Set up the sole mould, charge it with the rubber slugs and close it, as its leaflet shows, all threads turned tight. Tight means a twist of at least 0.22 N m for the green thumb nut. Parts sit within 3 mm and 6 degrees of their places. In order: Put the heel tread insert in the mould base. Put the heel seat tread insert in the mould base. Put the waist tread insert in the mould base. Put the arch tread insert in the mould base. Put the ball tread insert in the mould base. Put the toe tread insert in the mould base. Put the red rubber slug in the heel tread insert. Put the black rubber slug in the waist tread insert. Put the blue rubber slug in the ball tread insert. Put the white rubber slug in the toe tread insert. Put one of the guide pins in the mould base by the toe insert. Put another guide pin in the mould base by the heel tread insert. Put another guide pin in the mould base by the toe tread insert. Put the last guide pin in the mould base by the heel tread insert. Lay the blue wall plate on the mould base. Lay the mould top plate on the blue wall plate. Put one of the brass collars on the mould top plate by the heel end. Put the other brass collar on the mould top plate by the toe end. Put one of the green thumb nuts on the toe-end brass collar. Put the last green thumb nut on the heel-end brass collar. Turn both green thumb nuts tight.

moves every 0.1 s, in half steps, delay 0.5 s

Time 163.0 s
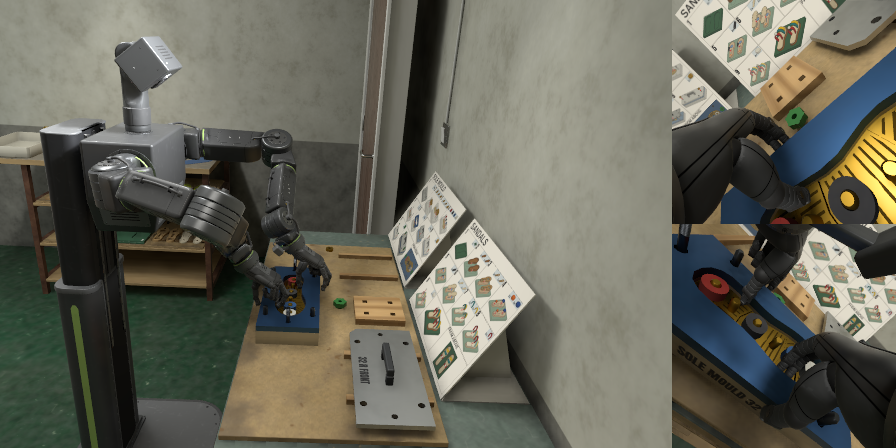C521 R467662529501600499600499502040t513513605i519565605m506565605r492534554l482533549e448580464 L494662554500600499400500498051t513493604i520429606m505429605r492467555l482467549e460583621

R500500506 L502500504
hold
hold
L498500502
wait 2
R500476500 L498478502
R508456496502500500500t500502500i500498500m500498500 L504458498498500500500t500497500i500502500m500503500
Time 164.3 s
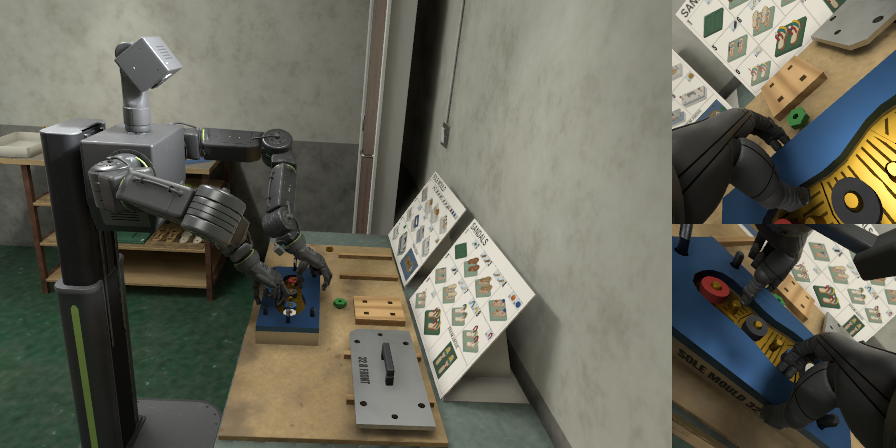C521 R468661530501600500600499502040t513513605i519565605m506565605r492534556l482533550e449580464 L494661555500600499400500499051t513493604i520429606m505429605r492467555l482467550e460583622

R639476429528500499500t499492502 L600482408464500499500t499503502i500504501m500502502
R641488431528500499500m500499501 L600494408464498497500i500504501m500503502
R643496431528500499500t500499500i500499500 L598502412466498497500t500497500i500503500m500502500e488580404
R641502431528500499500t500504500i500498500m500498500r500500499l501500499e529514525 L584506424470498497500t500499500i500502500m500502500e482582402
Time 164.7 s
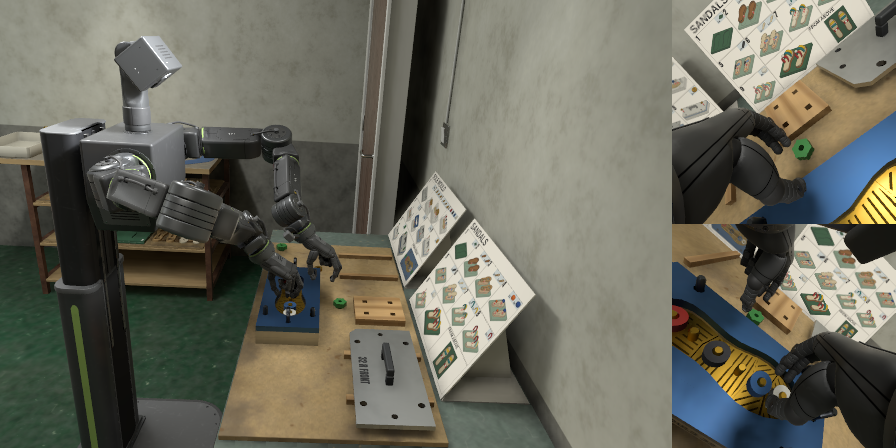C521 R480652524499600509600500502019t514527602i520558605m505558604r492534553l482533548e441576455 L502651547500599489400500498032t513480603i520435605m505436604r492466554l482467549e460580621

R639504433528500497500t500501500i500499500r500500499l501500500e537534531 L565510441476498498500m500502500e476574409
R621504442526502497500t500499500r500501500 L539510467
R597504454520502496500t500498500r500500501 Lm500501500
R559502473512502496500
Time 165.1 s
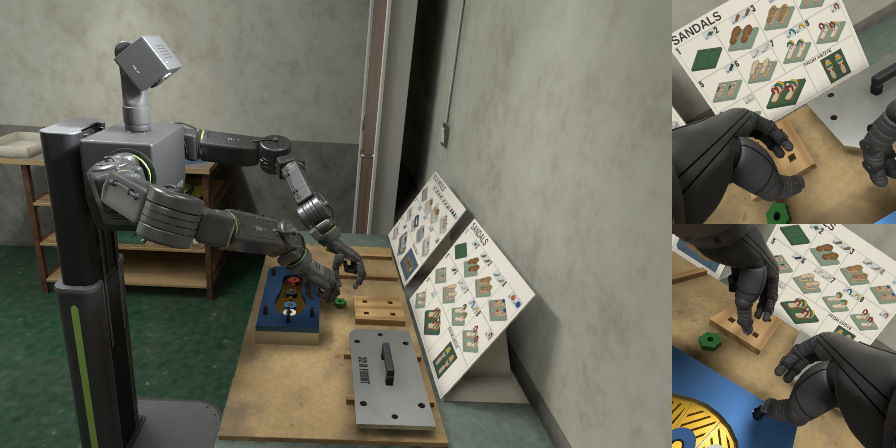C521 R503648513498597524600501502027t513520604i520559605m505560605r492534556l482533550e434576449 L519648531500595470400499498028t513480605i520440606m505440606r492466555l482467550e460585610

R526502489506500498500 L498498502498500498500
hold
L496498502
hold
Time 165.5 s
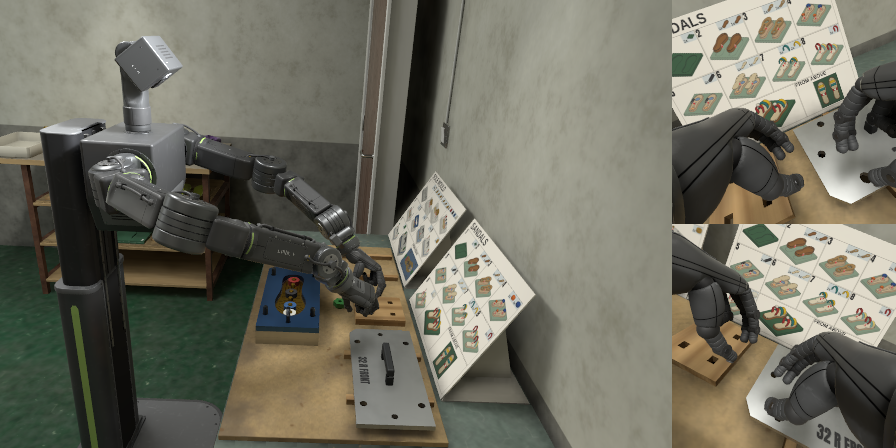C521 R525649503498592539600501502025t513521604i519558605m505558605r492534555l483533550e439580453 L530649521500591459400499498025t513479605i520441606m505442606r492466555l482467550e457596596

hold
hold
hold
R498498504 L496498504
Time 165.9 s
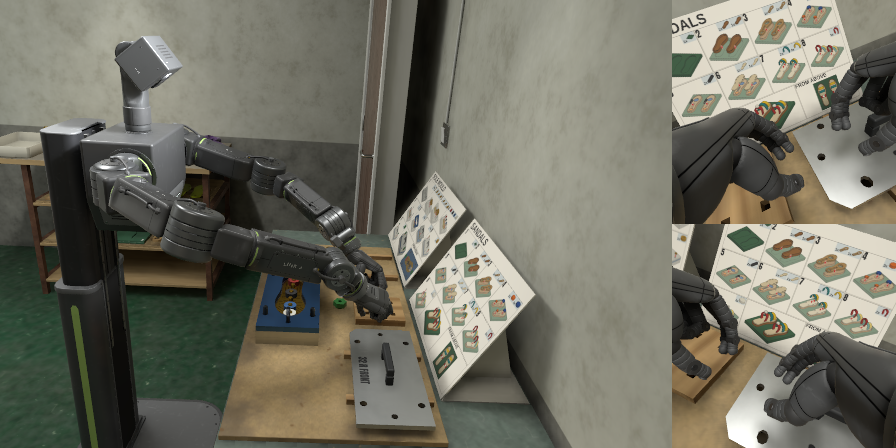C521 R530649500499590543600500502025t513520604i519558605m505558605r492534556l483533550e441585455 L530649521501591458400500498025t513479605i520441606m505442606r492466555l482467550e456597595

hold
hold
L496496504
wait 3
B501497500
B503487500
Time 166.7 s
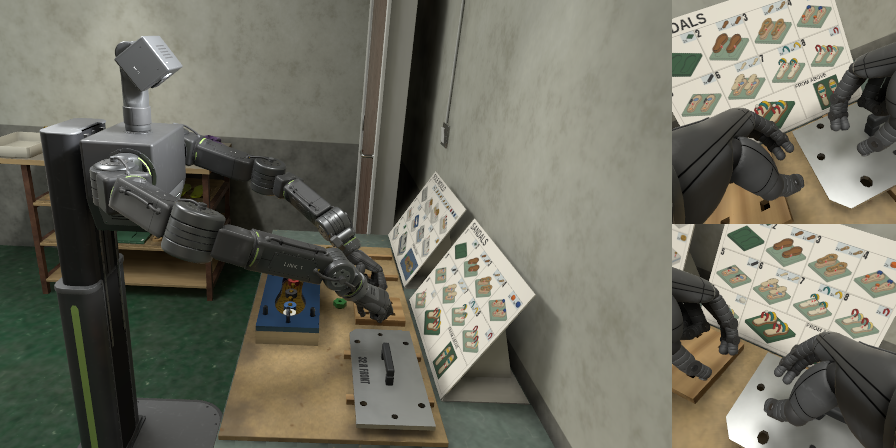C521 R531649500499590543600500502025t513520604i519558605m505558605r492534556l483533550e441585456 L530649521501591458400500498025t513479605i520441606m505442606r492466555l482467550e456597595

B505473500
B508461500
B510452499
B511447499
B510447499
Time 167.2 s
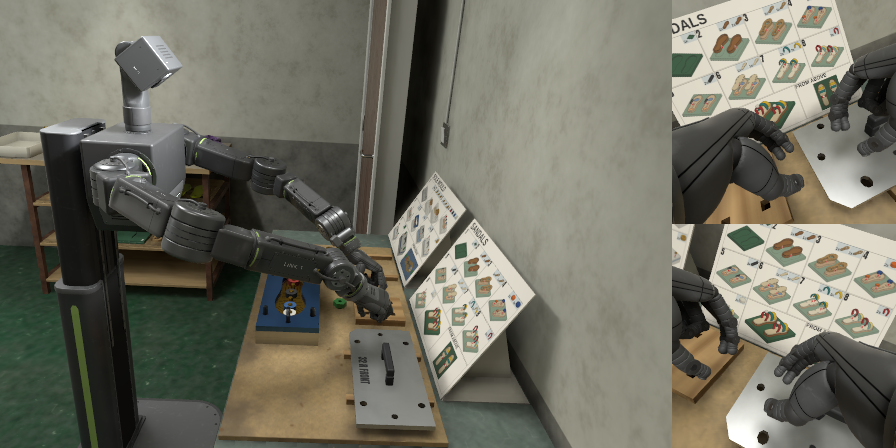C521 R531649500499590543600500502025t513520604i519558605m505558605r492534556l483533550e441585455 L530649521501591458400500498025t513479605i520441606m505442606r492466555l482467550e457597595

B509453499
L494496508 B508462499
B505474500
R496496510 B502488500
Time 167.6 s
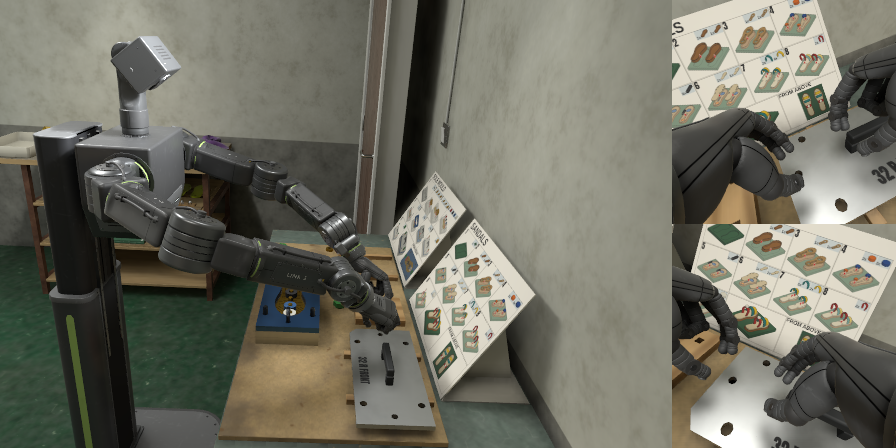C521 R534649486499590543600500502025t513520604i519558605m505558605r492534556l483533550e445585441 L533649506501591458400500498025t513479605i520441606m505442606r492466555l482467550e460597580

hold
hold
hold
hold
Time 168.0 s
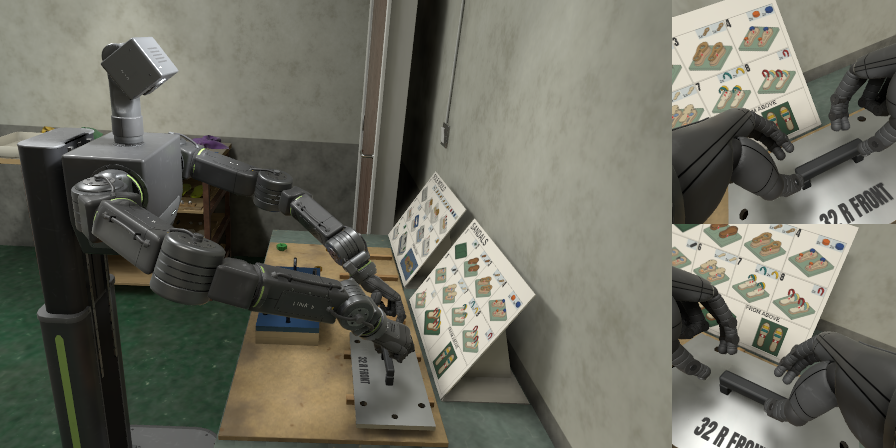C521 R538650464499590543600500502025t513520604i519558605m505558605r492534556l483533550e449585421 L538649485501591458400500498025t513479605i520441606m505442606r492466555l482467550e465597561

hold
hold
hold
hold
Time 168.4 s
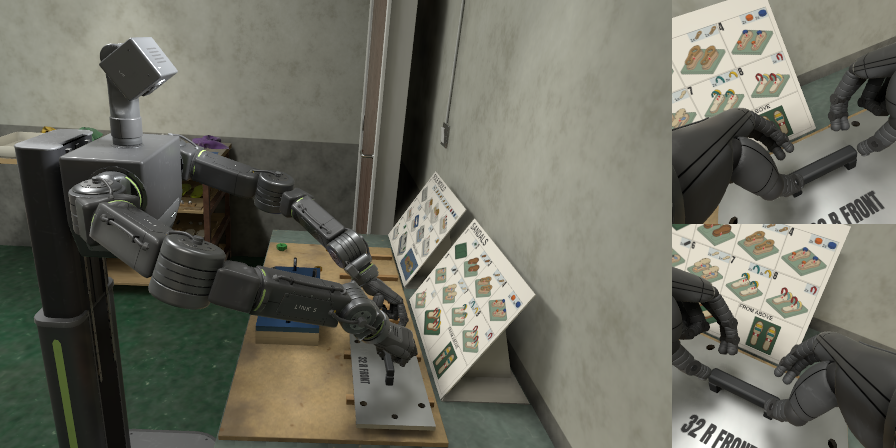C521 R539649463499590543600500502025t513520604i519558605m505558605r492534556l483533550e449584418 L538649483501591458400500498025t513479605i520441606m505442606r492466555l482467550e465597559

R498516506 L498518506
R498536506498500500500 L498536506
R498550506 L498552506
R498550506 L498550506
